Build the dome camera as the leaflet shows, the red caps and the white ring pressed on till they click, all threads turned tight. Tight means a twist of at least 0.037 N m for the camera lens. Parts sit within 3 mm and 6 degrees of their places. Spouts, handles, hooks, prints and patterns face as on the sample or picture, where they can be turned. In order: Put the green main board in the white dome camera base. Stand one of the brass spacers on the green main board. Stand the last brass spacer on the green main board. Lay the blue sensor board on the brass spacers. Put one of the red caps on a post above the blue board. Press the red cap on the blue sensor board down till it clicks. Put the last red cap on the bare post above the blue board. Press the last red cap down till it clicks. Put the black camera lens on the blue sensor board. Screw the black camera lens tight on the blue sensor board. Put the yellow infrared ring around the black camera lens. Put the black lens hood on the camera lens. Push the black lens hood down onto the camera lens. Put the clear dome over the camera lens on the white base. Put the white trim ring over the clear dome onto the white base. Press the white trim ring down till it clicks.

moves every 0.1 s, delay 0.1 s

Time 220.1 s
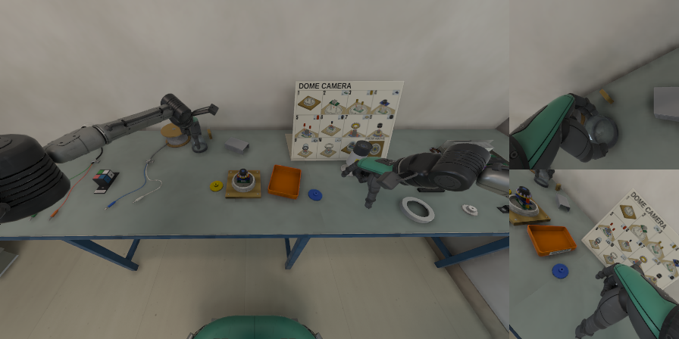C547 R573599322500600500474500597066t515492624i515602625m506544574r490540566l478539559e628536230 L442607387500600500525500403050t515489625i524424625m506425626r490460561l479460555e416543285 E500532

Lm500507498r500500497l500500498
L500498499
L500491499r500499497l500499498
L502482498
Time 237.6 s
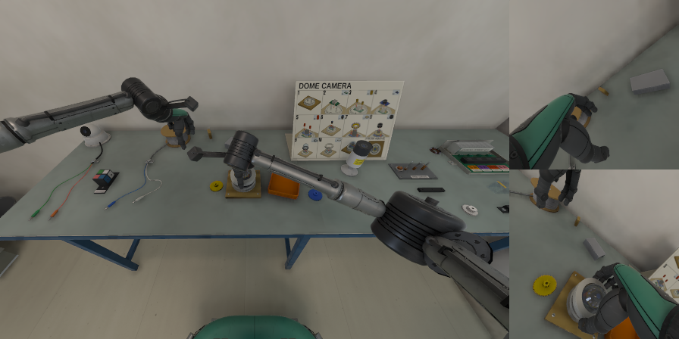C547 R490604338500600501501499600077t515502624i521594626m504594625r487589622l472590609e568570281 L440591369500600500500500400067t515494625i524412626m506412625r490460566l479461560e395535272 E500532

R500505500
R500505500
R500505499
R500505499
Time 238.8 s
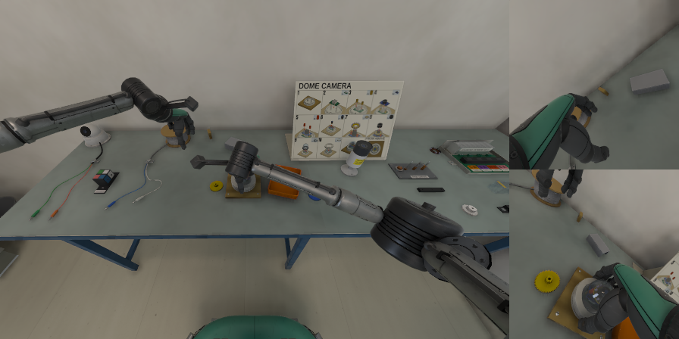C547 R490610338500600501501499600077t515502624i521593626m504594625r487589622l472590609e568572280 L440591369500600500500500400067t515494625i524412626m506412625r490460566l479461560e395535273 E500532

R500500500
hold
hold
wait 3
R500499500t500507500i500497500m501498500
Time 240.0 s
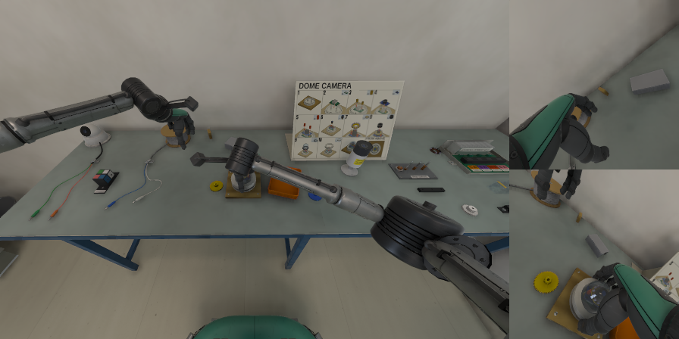C547 R490607338500600500501500600080t515500624i521595626m504595625r487590622l472589609e568571280 L440591369500600500499500400067t515494625i524412626m506412625r490460566l479461560e395535272 E500532

R501493499t500496500i500504500m500503500r500504500l499506498
R500497499t500496500r500507500l500507497
Ri499500500r500507500l500507497
Ri500499500
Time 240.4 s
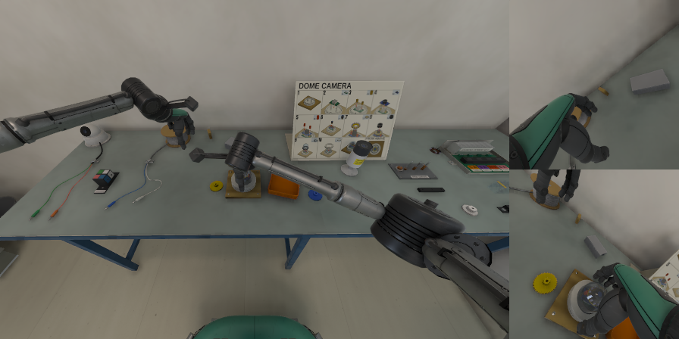C547 R490605338500600500501500600088t515496624i521599626m504598625r487597622l473594607e568571280 L440591369500600500500500400067t515494625i524412626m506412625r490460566l479461560e395535272 E500532

Rt500505500i500498500m500497500r500496500l500496502
R500499500t500510500i500493500m500491500r500489500l500492503
Rt500513500i500489500m500488500r500488500l500490503
R500499500t500506500i500489500m500489500r500495500l500496501
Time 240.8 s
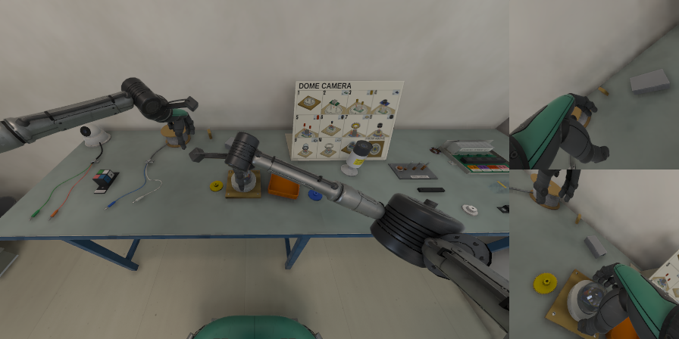C547 R490605338500600500501500600072t515504624i521591626m504590625r487589622l472589609e568571281 L440591369500600500500500400067t515494625i524412626m506412625r490460566l479461560e395535272 E500532

Rt500505500i500497500m500495500r500495500l500498500
R500500500t500503500i500496500m500497500r500497500
Rt500508500i500498500l500499500
Rt500501500i500500499
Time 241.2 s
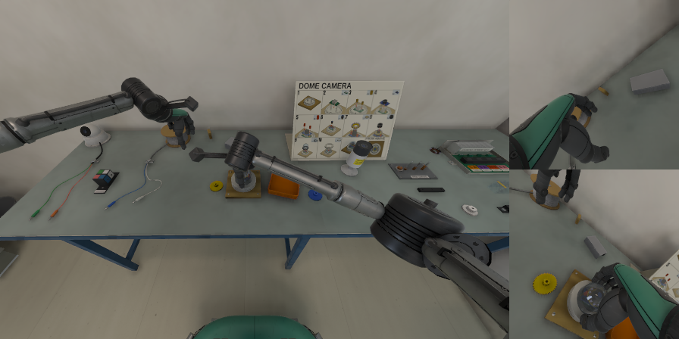C547 R490605338500600500501500600060t515510624i521585626m504585625r487585622l472587609e568571281 L440591369500600500500500400067t515494625i524412626m506412625r490460566l479461560e395535272 E500532

R500500500t500504500i500499500m500498500
Rt500498500m500499500
Rt500498500m499500500
Rm500501500
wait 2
R500503499
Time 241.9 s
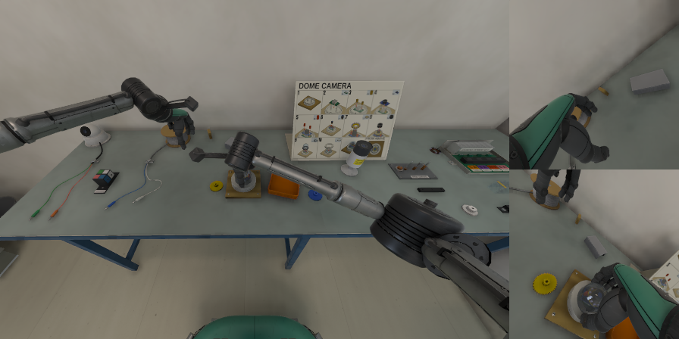C547 R490605338500600500501500600059t515510624i521584626m504584625r487585622l472587609e568571281 L440591369500600500500500400067t515494625i524412626m506412625r490460566l479461560e395535272 E500532

R500507499501500499500
R501509498500500499500
R502510498
R502513498
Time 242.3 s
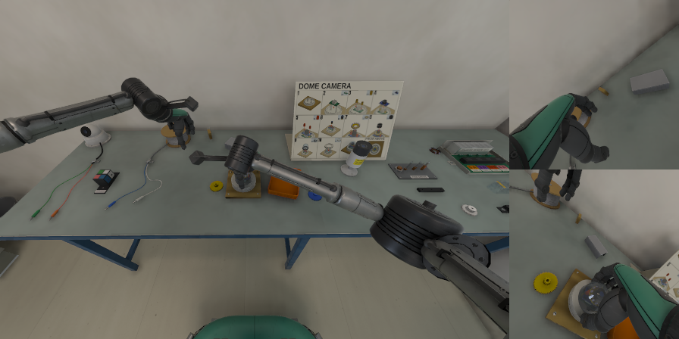C547 R490607338500600501500499600059t515510624i521584626m504585625r487585622l472587609e568572280 L440591369500600500500500400067t515494625i524412626m506412625r490460566l479461560e395535273 E500532

R503515498498500499500
R503518498496500498500
R503520498i500499500
Rt500499501m500499501
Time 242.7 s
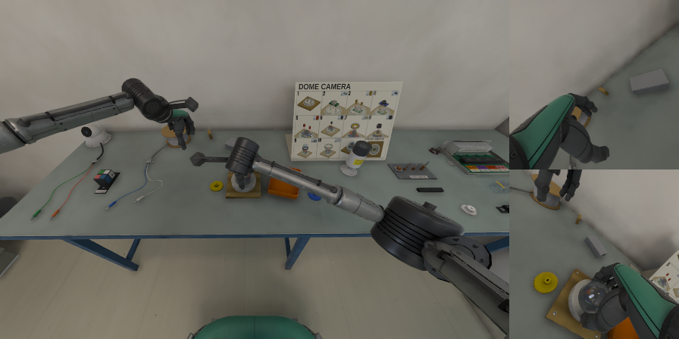C547 R490607339500600502500498600060t515510624i521585625m504585625r487585622l472587609e568572281 L440591369500600500500500400067t515494625i524412626m506412625r490460566l479461560e395535273 E500532

hold
R502515499m499498501
R502510499497500499500
R501503500498500500500t500498500i500498500
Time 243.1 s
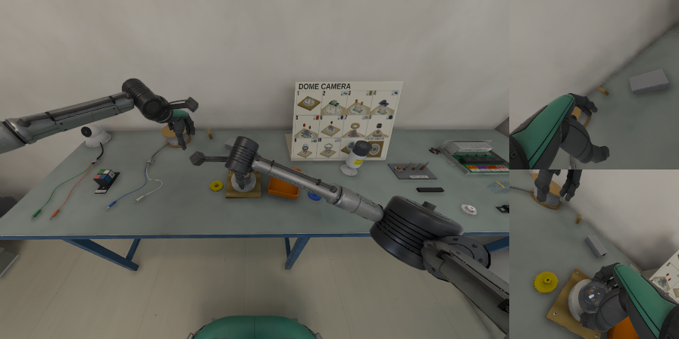C547 R490606338500600501500499600059t515510625i521585625m504585625r487585622l472587609e568572280 L440591369500600500499500400067t515494625i524412626m506412625r490460566l479461560e395535273 E500532

R500497500
R500496500m500498501
R500497500500500500500i500501500m500499501
Rt500501500i500501500m500501500
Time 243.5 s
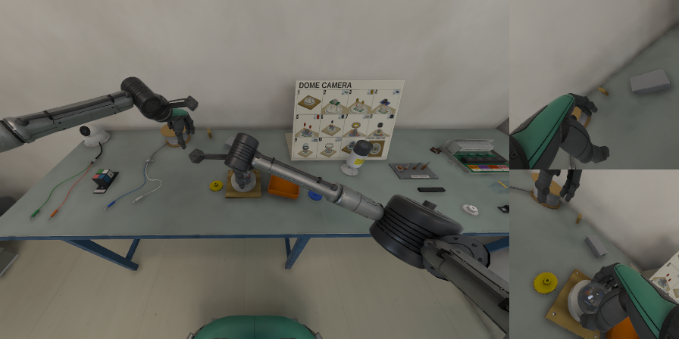C547 R490605338500600500500500600059t515509625i521583625m504583626r487585622l472587609e568571280 L440591369500600500499500400067t515494625i524412626m506412625r490460566l479461560e395535272 E500532

hold
R501499500t500498500i500503500m500504499r500503500l500503500 Lt500503500i499497500m500496500
R501492500t500492499i500509500m500509499r500508500l500507498 Lt500509500i499491500m500491500
R500484500t500486500i500514500m500514500r500514500l500510496e500492505 Lt500514500i500486500m500486500
R499479499t500483499i500515500m500517500r500515500l501509496e499490506 Lt500515498i500489499m500485499
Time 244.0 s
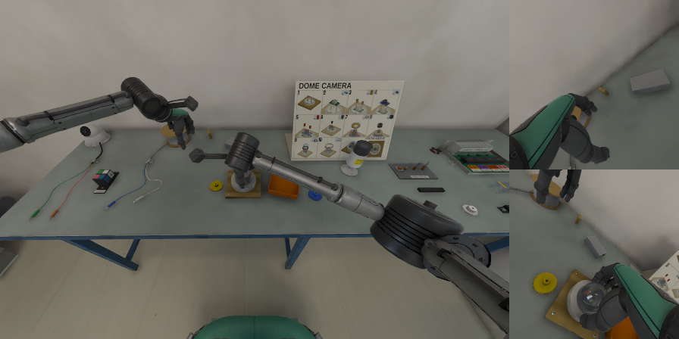C547 R490603338500600500500500600070t515505624i521590625m504589625r487590622l472591609e568570281 L440591369500600500500500400079t515500625i523406626m506406626r490460566l479461560e395535272 E500532

R500478499t500483497i500516497m500517498r500518498l499515492e499491506 Li500492498
R500476499t500483494i500516494m500517495r500517495l499518489 Li500495499m500495500
R502476499t500484492i500517490m500517491r500517492l499519487
R511474496t501482490i500515490m501517489r500515490l498518485
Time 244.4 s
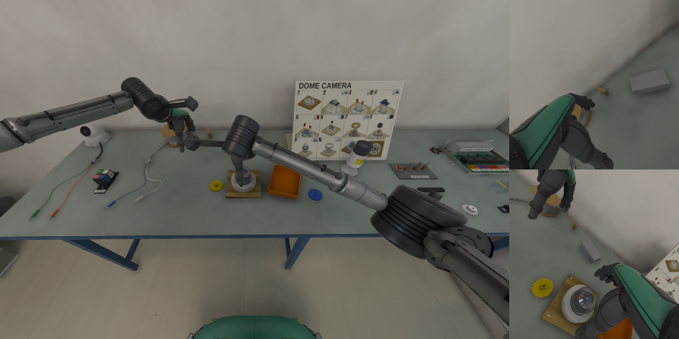C548 R490593338500600500500500600096t515483621i521610622m503611622r487611619l473605602e568566283 L440591369500600500499500400096t515512623i524394624m506394625r490460566l479461560e395535272 E500532

R521475491t498484488i500516488m501514489r500514489l497517484
R532478486t500489491i500512491m500512491
R538484484i500508494r500508494
R539489484t501498497e535497488
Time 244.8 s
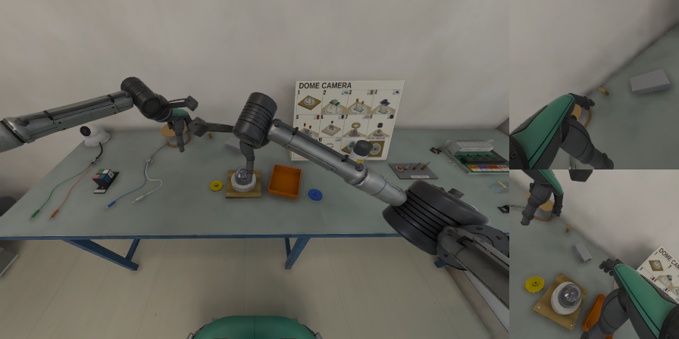C547 R500583333500600501500499600096t514465608i521628609m504629610r487627607l470624585e578565281 L440591369500600500500500400096t515512623i524394624m506394625r490460566l479461560e395535272 E500532

R535491485m500501499
R526493488
R517497492
R508499497
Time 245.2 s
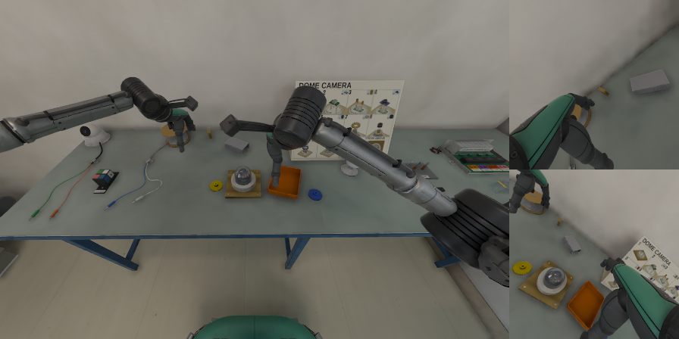C547 R513579328500600501500499600096t515464606i521630607m504631608r487631605l469625584e589564277 L440591369500600500499500400096t515512623i524394624m506394625r490460566l479461560e395535272 E500532

hold
hold
hold
R500500499
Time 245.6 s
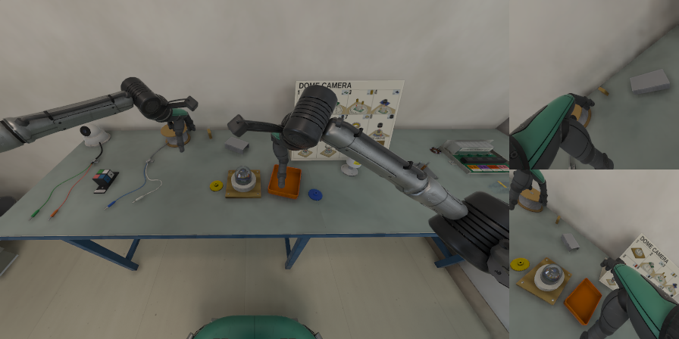C547 R515579328500600500500500600096t515464606i521630607m504631608r487631605l469625584e589564276 L440591369500600500500500400096t515512623i524394624m506394625r490460566l479461560e395535272 E500532

hold
hold
hold
hold
